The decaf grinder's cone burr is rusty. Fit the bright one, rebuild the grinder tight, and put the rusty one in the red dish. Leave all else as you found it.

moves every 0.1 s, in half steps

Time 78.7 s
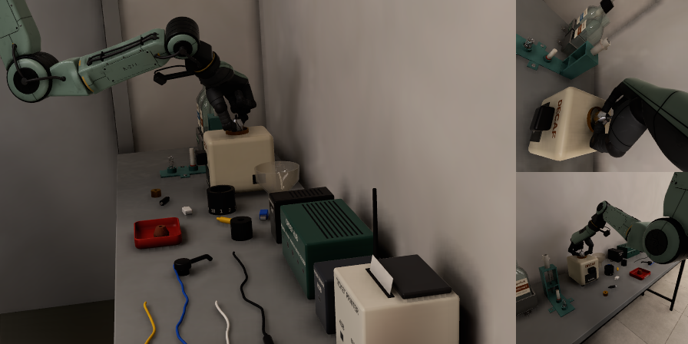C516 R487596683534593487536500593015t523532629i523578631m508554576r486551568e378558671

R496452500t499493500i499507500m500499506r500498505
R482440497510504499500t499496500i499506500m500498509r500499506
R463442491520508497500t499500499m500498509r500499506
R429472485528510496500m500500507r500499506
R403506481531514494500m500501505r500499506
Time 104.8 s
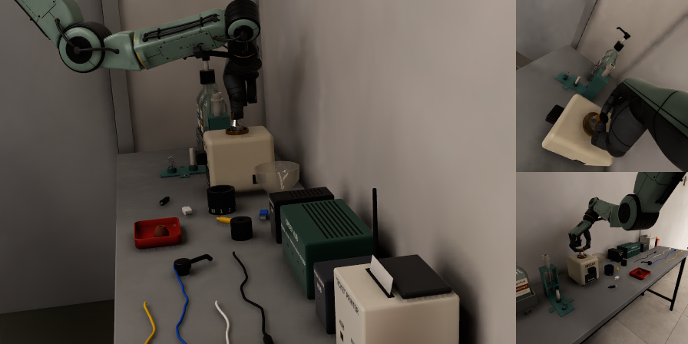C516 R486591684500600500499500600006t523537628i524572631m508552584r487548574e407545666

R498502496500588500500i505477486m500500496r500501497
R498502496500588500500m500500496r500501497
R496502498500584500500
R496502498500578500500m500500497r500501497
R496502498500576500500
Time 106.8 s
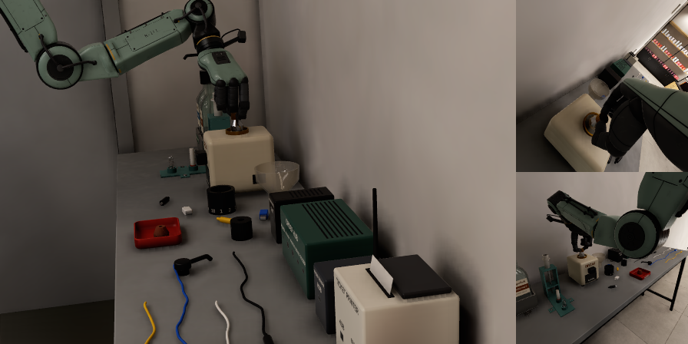C516 R484591683501600500533500406006t523537628i524572631m508553576r486551567e390553686

R498500506500558502500
R498500504500522502500
hold
hold
R498500504502500500500t502513494i503485492r500501500
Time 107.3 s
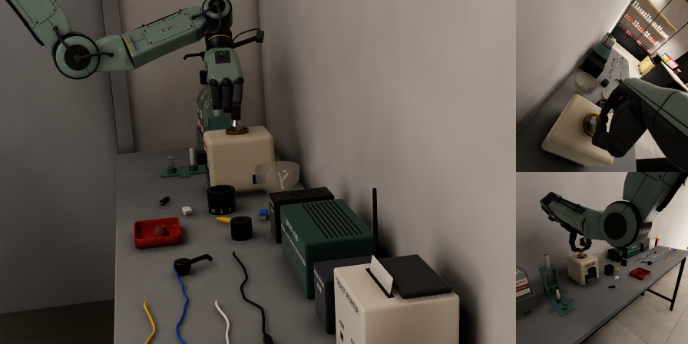C516 R484591683500600499507499400006t522537628i524572631m508553576r486551567e397550689

Rt500502499i500497499r500501500
R500500504502494500500t500499500i500501500r500499500
R500500502502484502500r500499500
R500500500502456502500t500499500i500501500
R500500500502428500500t500498500
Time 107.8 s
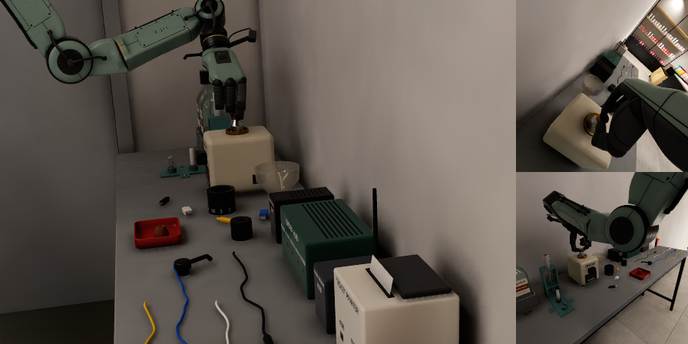C516 R484591683499600500531500405009t522536629i524575632m508553576r486550567e393552687

R498500500500418498500t500495500i500503499
R500500498500420498500t500491500i499508499m500499505r500499505
R502500498500422498500t500495500i499508498m500500507r500499506
R502500500500426498500t500499500m500500507r500500508
R502500500500430498500t500503500i500501500m499500507r500499507
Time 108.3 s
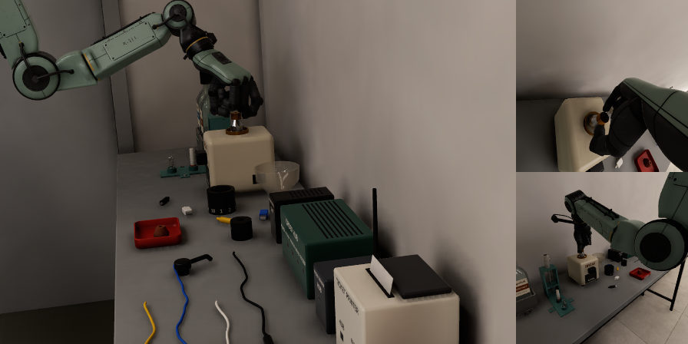C516 R485591683500600500584500445020t522529629i523583630m508553583r487549573e376558679

R502500498500432500500i500498500m499499506r500499506
R502500498502434500500
R502500500502434498500i500499500m500500503
R502500500502436498500
R502502500502436500500
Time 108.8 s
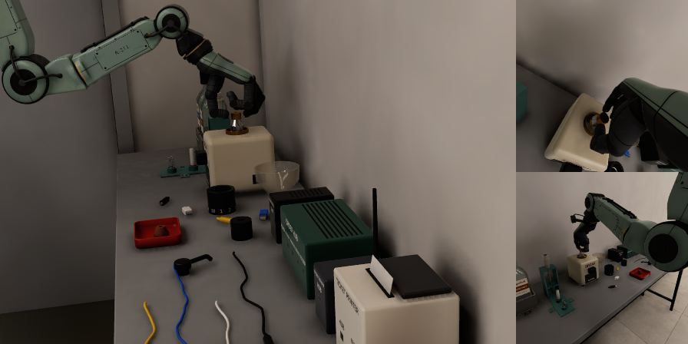C516 R485591683500600500600500505016t522531629i523582630m508552589r487548579e373559675

R502502500500434500500
R502500500500434500500
R502500500502434500500
R502500500502430502500
R502500500500424502500
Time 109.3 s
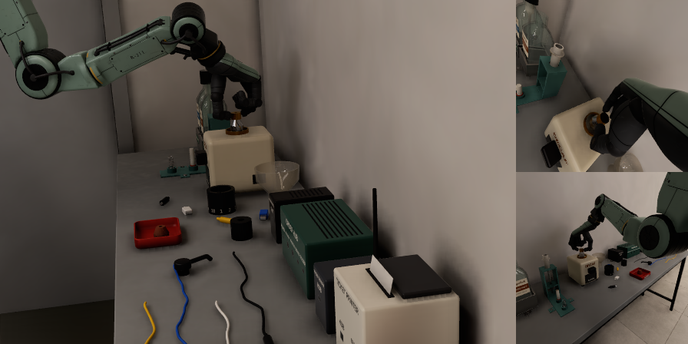C516 R486591683500600500577500564017t522531629i523582630m508552590r487548579e383557670

R502500502500422502500
R502500502502420502500
R500498502502418502500
R500498500500440502500
R500498500500474502500
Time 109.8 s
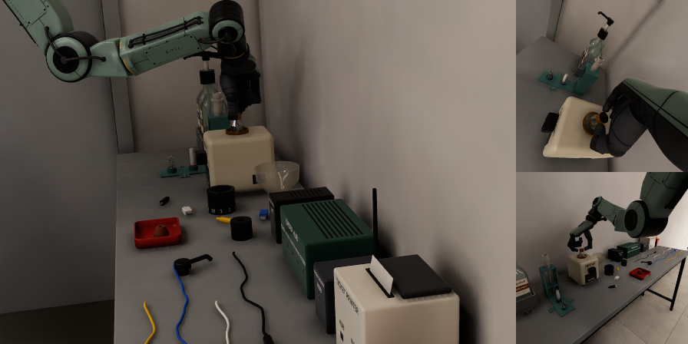C516 R486591684501600500515500599017t522531629i523582630m508552590r487548579e402548666

hold
hold
R500502500i500499500
Rt500503500i500496500
Rt500504500i501495500
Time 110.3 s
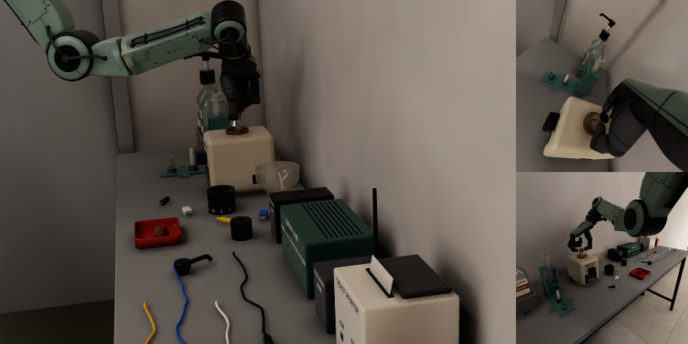C516 R486591684500600500515500599014t522533629i523580631m508552590r487548579e403547666

R500500500t500504500i501495500
Rt500503500i501495500
Ri500495500
Rt500497500i500495500
Rt500501499i500497499
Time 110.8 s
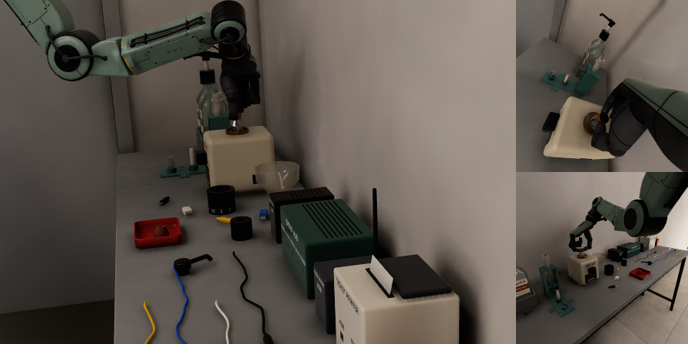C516 R486591684500600500515500599010t522534629i524574631m508552590r487548579e403547666

Rt501511495i502489494m500500497r500500498
R500500500500502500500t502520491i503483489m500500496r500500496
R500500500500518500500t502515494i503486493
R498500498500536500500t502517493i503484492m500500496r500500496
R498500498500558500500t503519492i504482490m500500496r500500497
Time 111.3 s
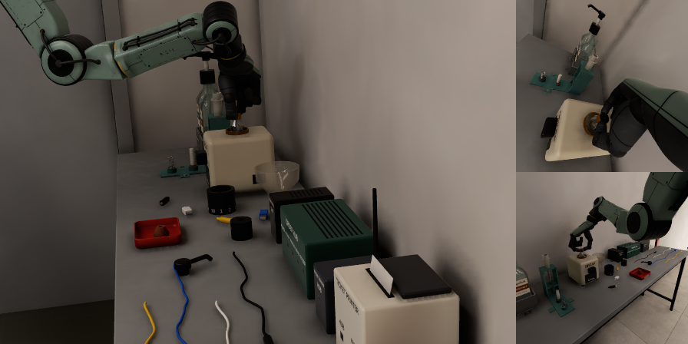C516 R486591684500600500528500596007t521537628i524573630m508552585r487548575e399549666

R498500498498576500500t504522489i505478487r500500497
R498500498498580500500m500500496r500501497
R500500498500578500500m500500496r500501497
R500500496498574498500r500501497
R498500498498570498500i504479488m500500497r500501497
